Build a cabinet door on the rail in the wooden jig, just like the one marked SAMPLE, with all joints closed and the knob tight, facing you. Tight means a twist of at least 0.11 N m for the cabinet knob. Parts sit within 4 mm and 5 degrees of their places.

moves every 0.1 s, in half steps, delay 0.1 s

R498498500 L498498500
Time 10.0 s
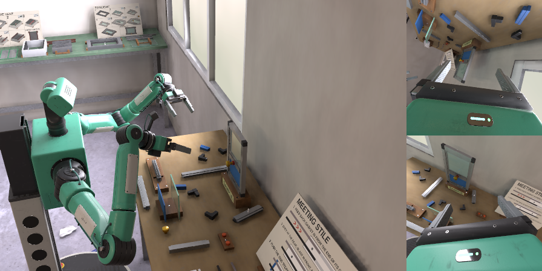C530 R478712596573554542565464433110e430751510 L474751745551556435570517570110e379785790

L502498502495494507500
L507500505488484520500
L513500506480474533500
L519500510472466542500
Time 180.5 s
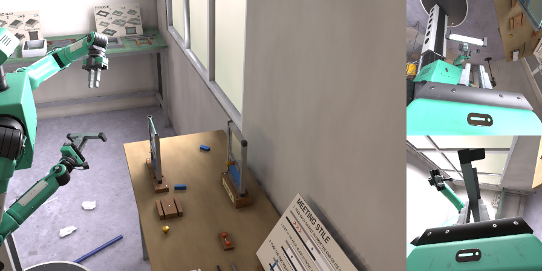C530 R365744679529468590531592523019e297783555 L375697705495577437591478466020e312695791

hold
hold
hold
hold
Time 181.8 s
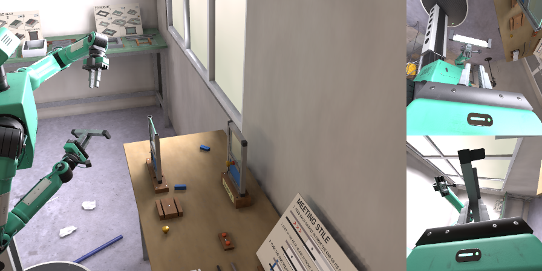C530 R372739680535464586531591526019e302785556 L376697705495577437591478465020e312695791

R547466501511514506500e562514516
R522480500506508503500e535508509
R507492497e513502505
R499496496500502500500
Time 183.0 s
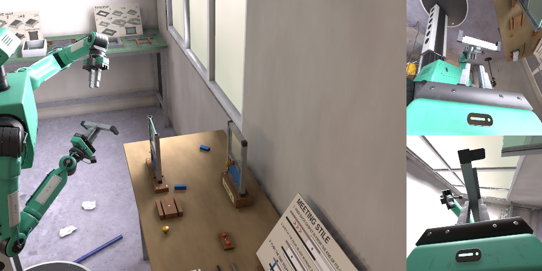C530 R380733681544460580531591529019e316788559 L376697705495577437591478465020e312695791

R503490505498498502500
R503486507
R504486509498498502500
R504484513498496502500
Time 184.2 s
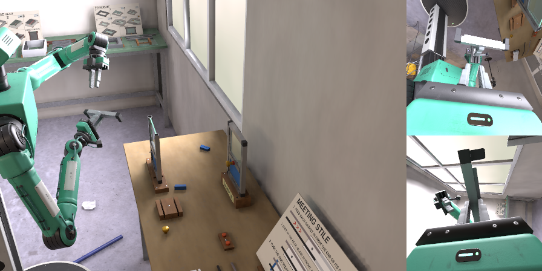C530 R383723693538469587523595524019e364783561 L376697705495577437591478465020e312695791

R504488535489496506500e605446536
R508494534489498506500e603440536
R513500531489502506500e601432535
R518508524488506508500e596424532
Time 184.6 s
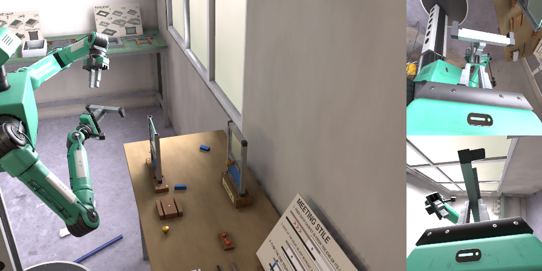C530 R384721701538478590518597517019e385773569 L376697705495577437591478465020e312695791

R526514515486510508500e589418527
R534518504486514508500e581416523
R542518496489518506500e576414520
R547516488491522506500e568414517
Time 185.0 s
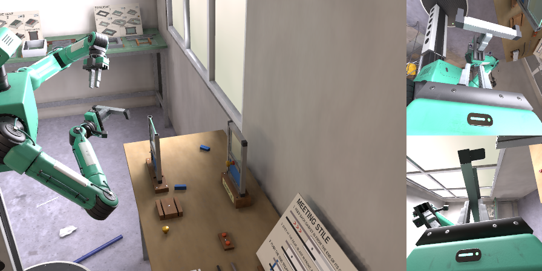C530 R390725704546488588513599506019e404757574 L376697705495577437591478465020e312695791

R554514482491524506500e560414515
R555510476493524507500e551416511
R554506471493524507500e543420508
R553500469495522507500e536426505
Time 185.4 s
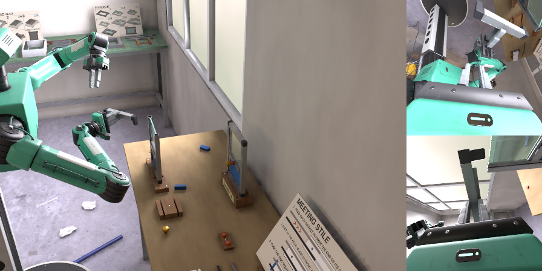C530 R402728701560496580509600499019e416739577 L376697705495577437591478465020e312695791

R551498467495522507500e529432505
R547496468495520505500e526436501
R540492471497518504500e520446502
R533492474497516504500e514456501
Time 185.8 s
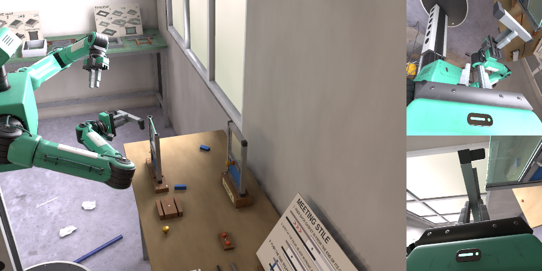C530 R412729695571502570504600493019e423725578 L376697705495577437591478465020e312695791

R524492478497512504500e510466500
R517492483500508502500e506476499
R508496489500506500500e504490499
R503496493e502494500
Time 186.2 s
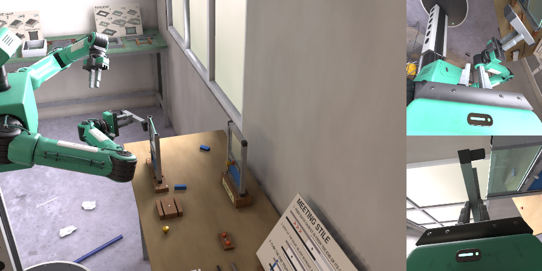C530 R417728691576504565501600492019e425717578 L376697705495577437591478465020e312695791

hold
R498498498
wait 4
R497498495
hold
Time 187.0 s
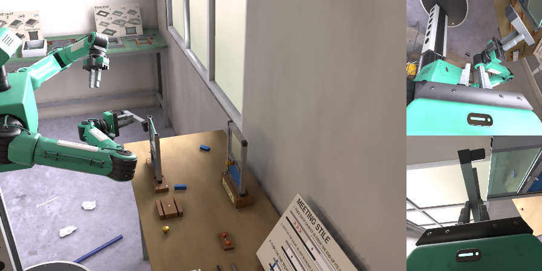C530 R418728691577504564501600492019e426716578 L376697705495577437591478465020e312695791

hold
R498496498
hold
R505494497500502502500
R515488495499510506500
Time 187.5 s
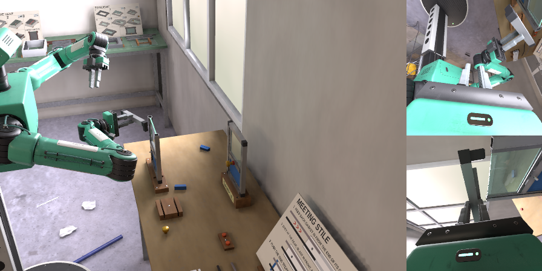C530 R418727691577504564501600492019e426716578 L376697705495577437591478465020e312695791

R530480493498518512500
R540472491497524516500
R543468490496528520500
R537470489498528524500
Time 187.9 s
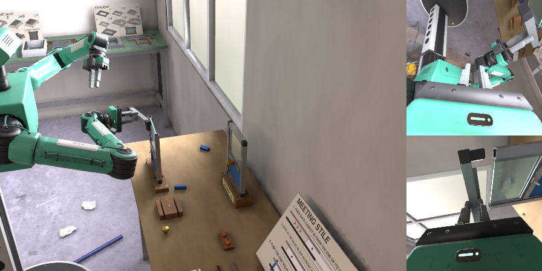C530 R425723690584513553491599490019e426715580 L376697705495577437591478465020e312695791

R529472487497526526500e501484527
R519474487495524526500e498488532
R510474488493522527500e498490532
R502478490493520529500
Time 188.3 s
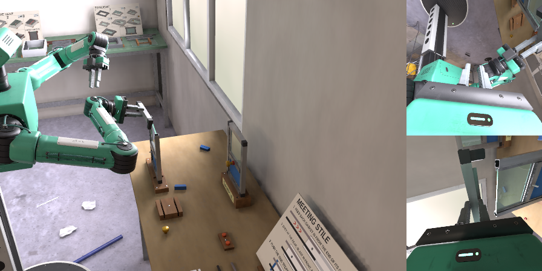C530 R431718688588531536470595490019e426713586 L376697705495577437591478465020e312695791

R498480489495516526500
R491484492496512520500
R493488493498506512500
R495492495499502506500
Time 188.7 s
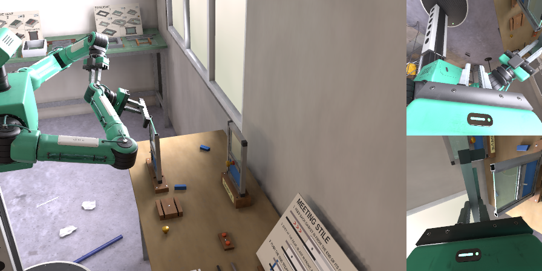C530 R430715687584547525454588490019e425712592 L376697705495577437591478465020e312695791

hold
hold
hold
R510514510
R522528522500500498500
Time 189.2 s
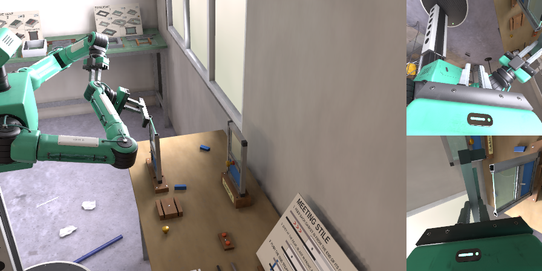C530 R430715687584549525452587490019e425712593 L376697705495577437591478465020e312695791

R529538530
R529538532
R529538532502498498500
R525534527
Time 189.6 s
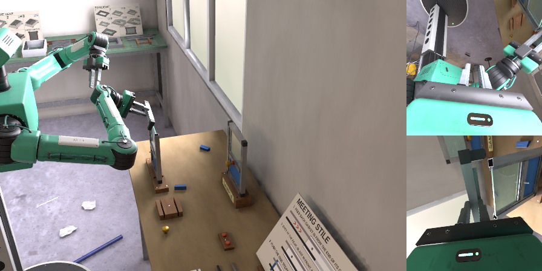C530 R436722693584548525453588490019e424715595 L376697705495577437591478465020e312695791

R519528518
R510522510
R502516502
R498512498
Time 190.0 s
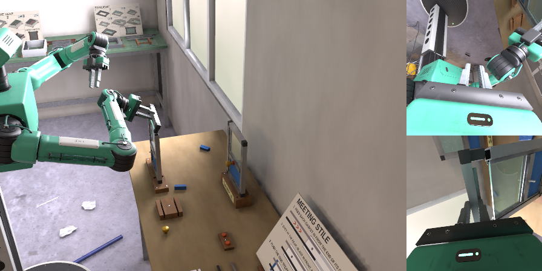C530 R440728698584547526453588491019e422718596 L376697705495577437591478465020e312695791

R498508498
R499506496
R499502496
R499502494
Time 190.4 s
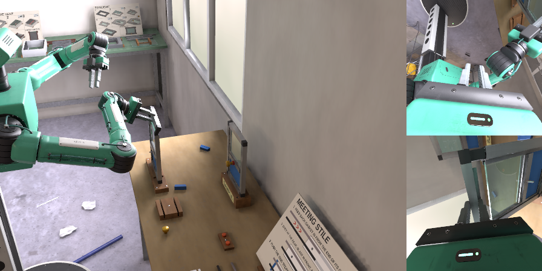C530 R440731698584547526453588491019e422719596 L376697705495577437591478465020e312695791

R501502494498500498500
R499504496496500497500
R498504498494500497500
R498504500497500493500e501492506
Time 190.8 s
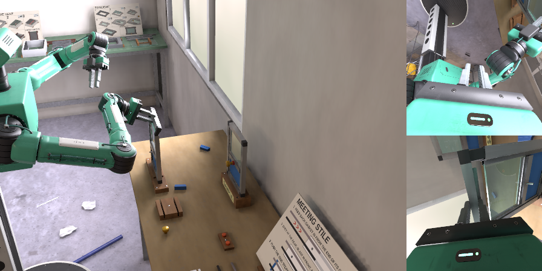C530 R441732698585547525454588489019e422719596 L376697705495577437591478465020e312695791

R496502499501500486500
R494498497504500478500
R491498496507500475500
R491500494507500473500
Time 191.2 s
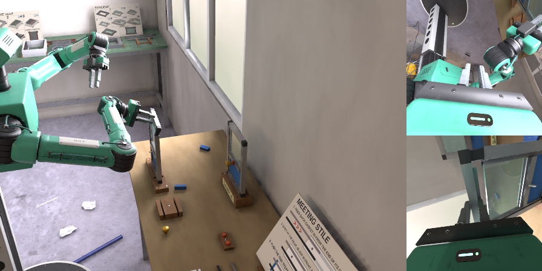C530 R440733698589539525463592489019e422718596 L376697705495577437591478465020e312695791

R489502496507500471500
R489504496507500471500
R491506496507500475500
R493506497506500479500
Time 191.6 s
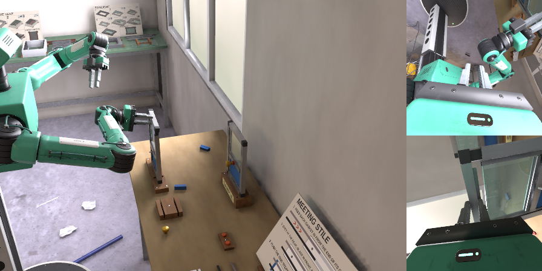C530 R438734698595519527482598495019e422720597 L376697705495577437591478465020e312695791

R495504495
hold
hold
hold
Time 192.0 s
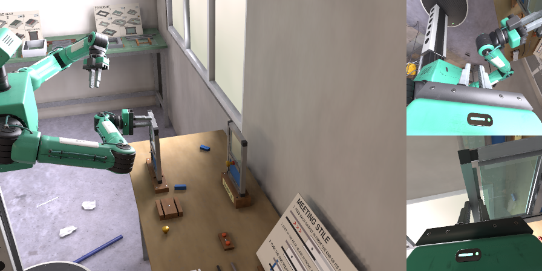C530 R438735698596509527491600497019e421721597 L376697705495577437591478465020e312695791

R498504498502500498500
R498508498504500501500
R498508498501500506500
R498502498498500510500
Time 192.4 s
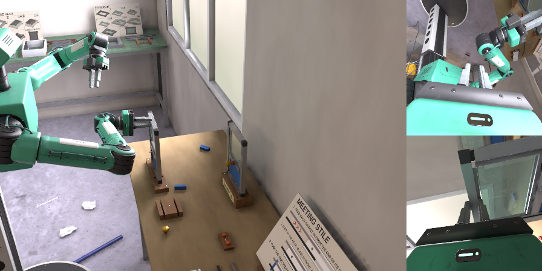C530 R438736698596510527490600499019e421722597 L376697705495577437591478465020e312695791

R496498497499500504500
R496500497503500494500
R498500498506500489500e499498504
R498500498504500491500
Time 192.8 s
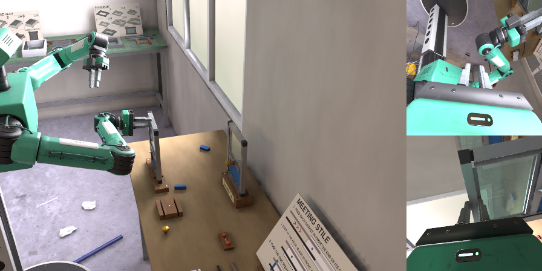C530 R438737698596510527490600498019e421723597 L376697705495577437591478465020e312695791

R498502498502500502500
R498502498498500512500
R499502496501500508500
R499506496502500498500
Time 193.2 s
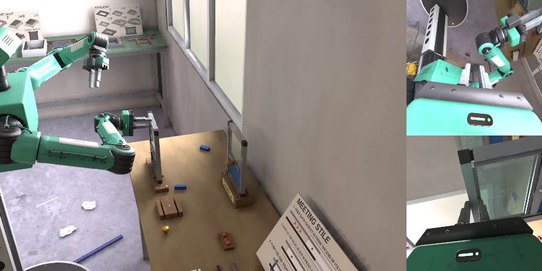C530 R438737698596511527489599498019e421722597 L376697705495577437591478465020e312695791

R499510496501500496500
R498510498
R498506498498500500500
hold
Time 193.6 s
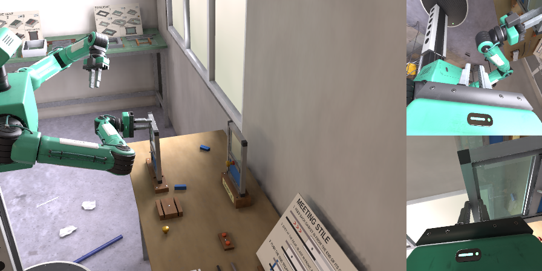C530 R438738698596508527492600499019e421723597 L376697705495577437591478465020e312695791

hold
hold
R499502496
R499498496498500502515
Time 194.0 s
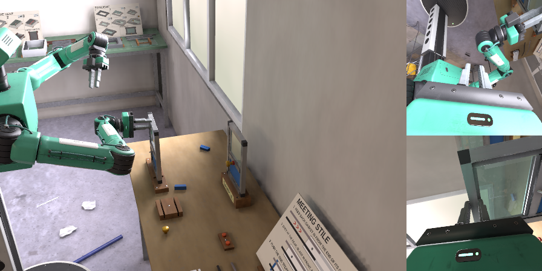C530 R438738698596508527492600499019e420723597 L376697705495577437591478465020e312695791

hold
hold
hold
R493496497 L498500498500502498500
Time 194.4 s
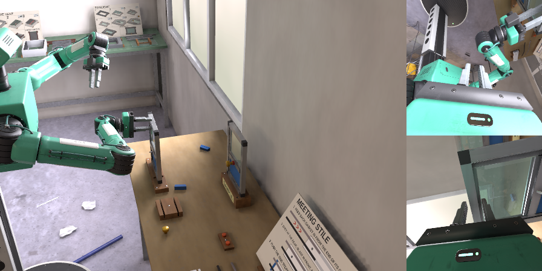C530 R438738698596509527492600498034e421723597 L376697705495577437591478465020e312695791

R473496491 L505512505504514489500
R452494485 L513526517506526479500
R442494483501498506500e497504504 L521544528510540469500
R446492484502494513500 L530556538513550464500
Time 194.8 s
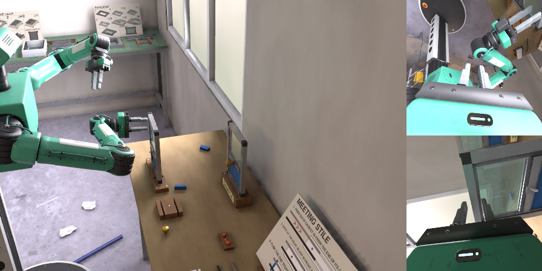C530 R431738696596509527491600498034e420724597 L378701708495579439583470453020e313696791

R472494489502490521500 L534566545513556462500
R499496494502488531500 L540574548513558462500
R514496499504486535500 L543580553513558462500
R514494499503486537500 L545582555515558464522
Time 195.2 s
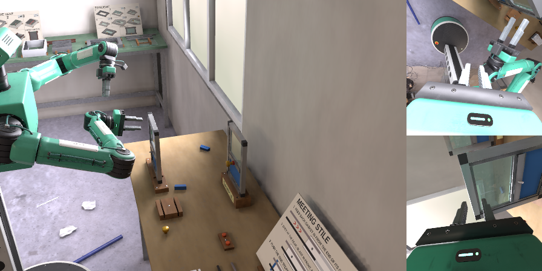C530 R427737695590525534474596498034e421724594 L386716718495586448547456423020e314702790

R515492497503486537500 L546584559514560466500
R514490499503486537526 L546586559516560468500
R517490497501486537500e508490467 L548588560516560470500
R517490497501488537500e509486471 L548588560515560474500
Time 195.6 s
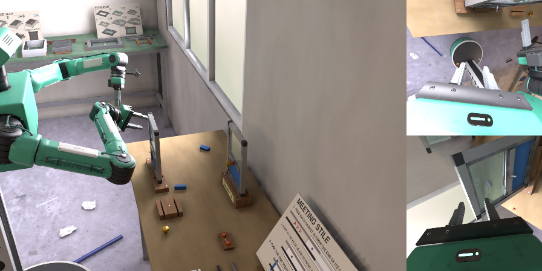C530 R431735695577547543449586495057e422725586 L396734731496591459500459409042e315708789

R517488497501488539500 L547586562515560476500e522522490
R517488495501488539500 L548586560515560476500e522520490
R517486495499490538500 L549586562515560476500
R515488495499490538500 L550588560514562478500
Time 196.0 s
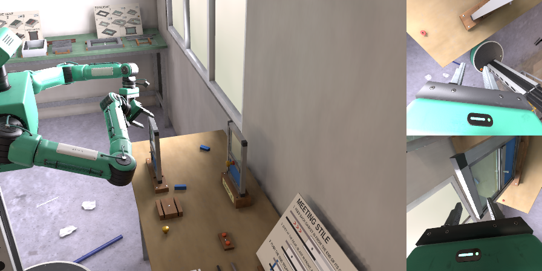C530 R434733694557566549428569490060e424722580 L407752744497595469455471416042e319713787

R515486497499490538500 L548586560516564481500
R515486495499490538500 L548584560516566481500
R513486494497492538500 L548582560515566483500
R511486494495492538500 L546580557515566485500
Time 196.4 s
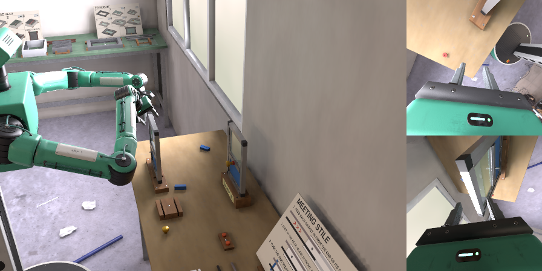C530 R438731694533580551413546483060e425720578 L417771757498598480418486444042e325719784

R509486494495490538500 L545576555517566487500
R509486494495492538500 L543572553516568489500
R509488494495492538500 L538562548516568491500e543508477
R505488493493492535500 L535554541516564493500
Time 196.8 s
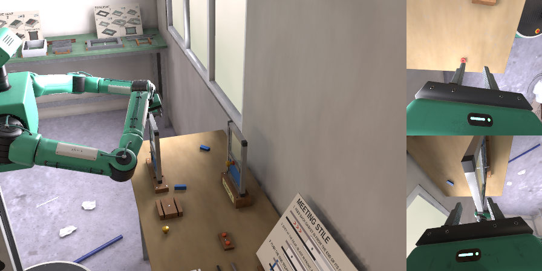C530 R441729694506587549405520476060e425718581 L426788769498600490401497488042e332723779

R501490494495494529500 L527540531515552495500
R501492496496496522500 L519526520511538496500
R499494496 L510510510507522497500
hold
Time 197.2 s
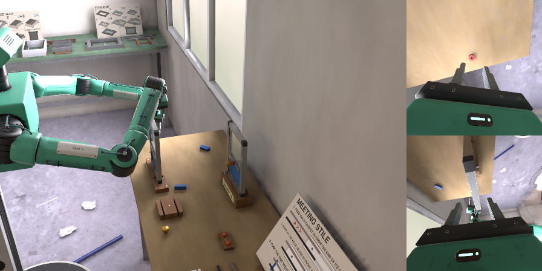C530 R442727693487588545404500472060e425716585 L431796775499600499403499523042e338724776

R497498495500500500500
L498496498
R498502498500500500490
R496516501
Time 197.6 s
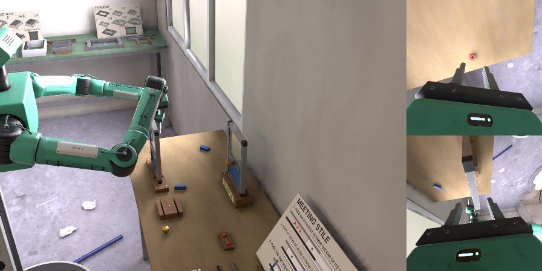C530 R442727693487588545404500472060e425716586 L431796775500600500403500524042e339724775

R493534503500502500490
R491542504
R493542503
R496534501500500498500
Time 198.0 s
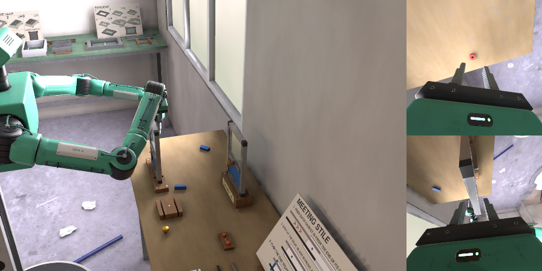C530 R441734694487588545404500472044e424719585 L431796775500600500403500524042e339724775

R496526499
R496514497
hold
hold
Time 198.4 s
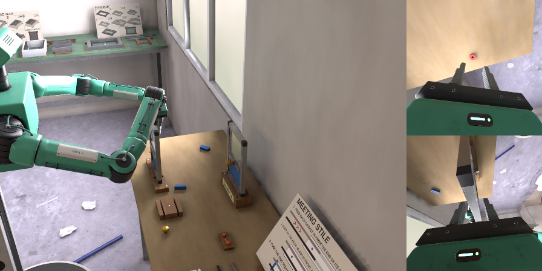C530 R440739695487588545404500472044e423723585 L431796775500600500403500524042e339724775

R499498496500500500460
R498498498500500500460
R498498498500500500465
hold
hold
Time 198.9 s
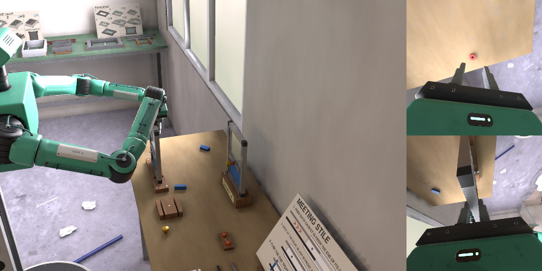C530 R440739695487588545404500472019e423723585 L431796775500600500403500524042e339724775

hold
L501516492
L505534487500502498500
L503544486
L502542490
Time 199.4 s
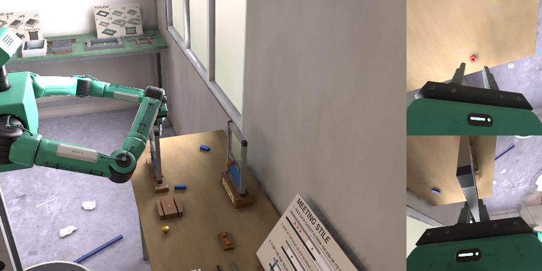C530 R440739695487588545404500472019e423723585 L432800774500600500403500524042e340726774

L499538494
L499534496
L498526500
L498520498
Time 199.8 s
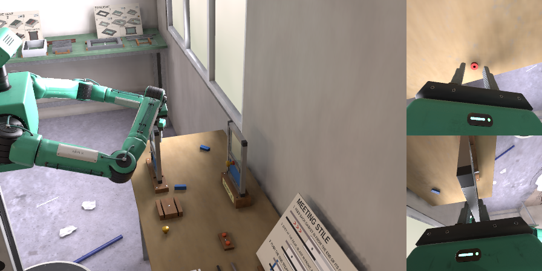C530 R440739695487588545404500472019e423723585 L433809773501600500403501525042e341730772

L498510498
hold
hold
L498500498500500500460
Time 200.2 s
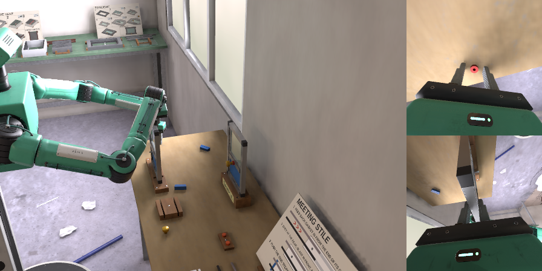C530 R440739695487588545404500472019e423723585 L433811773501600500403501525042e342731771

L498500498500500500460
L498500498500500500462
hold
L499496496
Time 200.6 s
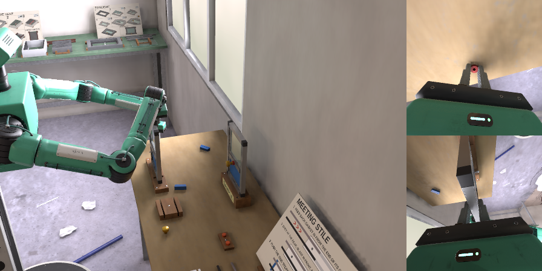C530 R440739695487588545404500472019e423723585 L433811773501600500403501525017e342731771

L499476496
L498454498
L498440500
L496446497e500476510
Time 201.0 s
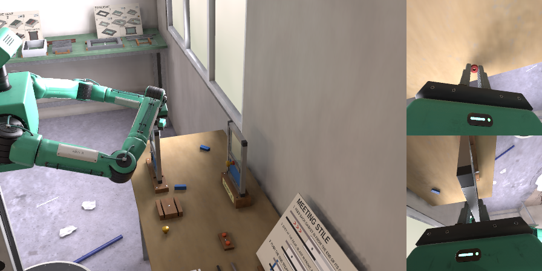C530 R440739695487588545404500472019e423723585 L433806773501600500403501525017e341729772

L498466498
hold
hold
hold
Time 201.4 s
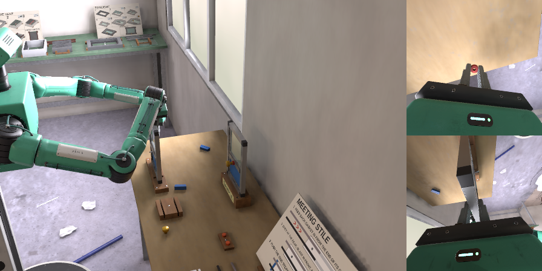C530 R440739695487588545404500472019e423723585 L433800773500600500403501525017e340726774

hold
L484492477504510491500
L470486454507520483500
L458480429510528478500
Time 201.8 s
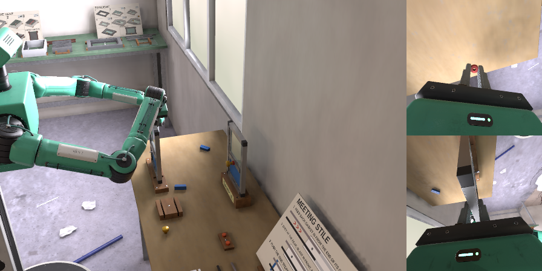C530 R441739695487588545404500472019e423722585 L431800771504600502404504529017e338726775

L456474410511532474500
L460472399513534472500
L467470394515534472500
L475468394517532475500
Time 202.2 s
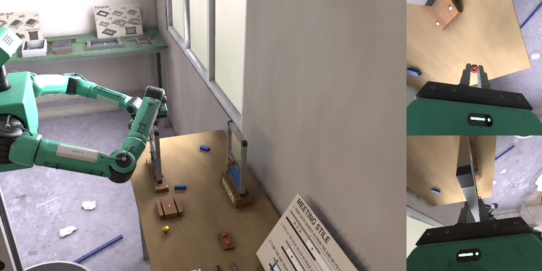C530 R440739695487588545404500472019e423723585 L422795753525597508416518551017e324725781

L479468392519530475500
L486464392521530475500
L490464390523530476500
L498464390525530474500
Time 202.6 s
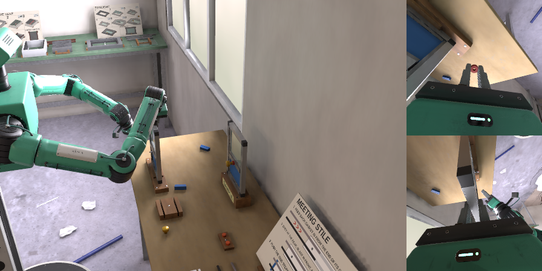C530 R440739695487588545404500472019e423723585 L419788730544589513433523571017e322726782

L506464391527530475500
L516462393529530475500e562526463
L523462398533528474500e569526458
L529464412533526474500e570520454
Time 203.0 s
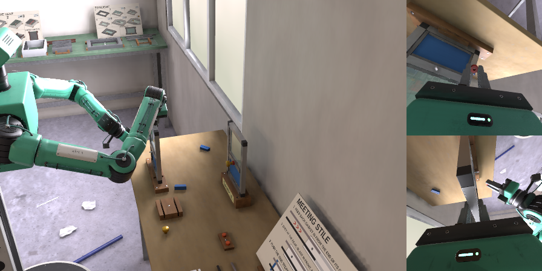C530 R440739695487588545404500472019e423722585 L421780709563576518454517587017e331732776

L534468425533524476500
L535474445528520481500
L527482464523514486500
L513490484
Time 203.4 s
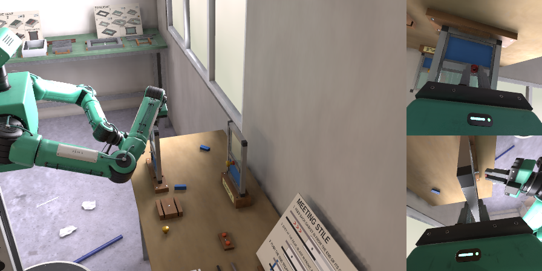C530 R440739694487588545404500472019e423722585 L428775695577560522470503595017e344735767

L503496493505502497500
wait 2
L498498500
hold
L498498500
